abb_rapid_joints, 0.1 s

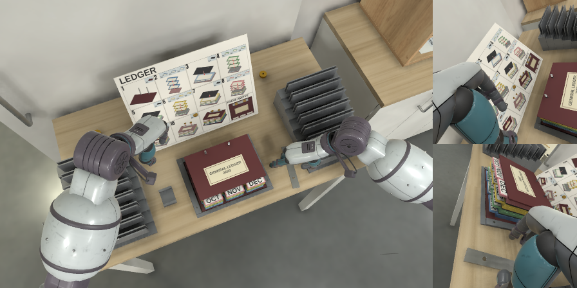R joints 74 53 -44 102 85 -70 -30, 711 -239 25, 0 -1 -100, 43 90 -1, 42, tips 24 29 133, 22 129 153, 9 54 93. L joints 100 38 -47 91 74 -83 -1, 833 158 257, 0 0 -100, -73 68 0, 23, tips 22 -28 153, 23 -88 154, 8 -55 93. Torso joints 426. Base. Camera 464 124 1114, 35 -13 -93, -36 -93 -1
T_ROB_R: MoveAbsJ [73.5,53.3,-43.8,102.3,84.5,-69.8,-29.9], vmax, fine, tool0;
T_ROB_R: g_MoveTo 42.4;
T_ROB_R: Set_thumb [24.2,29.0,133.0];
T_ROB_R: Set_index [21.7,129.3,152.8];
T_ROB_R: Set_middle [8.6,54.2,92.9];
T_ROB_L: MoveAbsJ [99.7,38.3,-47.1,90.7,73.9,-83.2,-0.7], vmax, fine, tool0;
T_ROB_L: g_MoveTo 23.0;
T_ROB_L: Set_thumb [21.7,-27.9,153.1];
T_ROB_L: Set_index [22.6,-88.0,154.4];
T_ROB_L: Set_middle [8.2,-54.6,93.2];
Set_torso [425.7];
Set_base [0.0,0.0,0.0];

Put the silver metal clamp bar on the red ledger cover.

T_ROB_R: MoveAbsJ [74.4,52.0,-44.2,100.6,85.8,-71.1,-33.2], vmax, fine, tool0;
T_ROB_R: g_MoveTo 22.7;
T_ROB_R: Set_thumb [24.7,34.4,131.0];
T_ROB_R: Set_index [22.2,110.2,156.2];
T_ROB_R: Set_middle [8.6,54.2,91.3];
T_ROB_L: g_MoveTo 23.2;
T_ROB_L: Set_thumb [22.0,-27.9,153.3];
T_ROB_L: Set_index [22.4,-88.2,154.3];
T_ROB_L: Set_middle [8.1,-54.6,93.3];
